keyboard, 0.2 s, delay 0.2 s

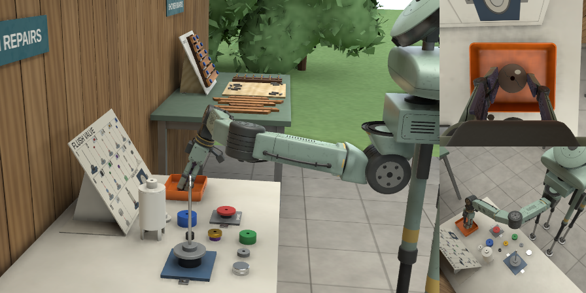R -99 653 1744, -37 93 4, 12 0 99, 56. Base. Camera 691, 1 29 96, 100 -2 0

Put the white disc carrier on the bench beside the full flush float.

> f1 z18
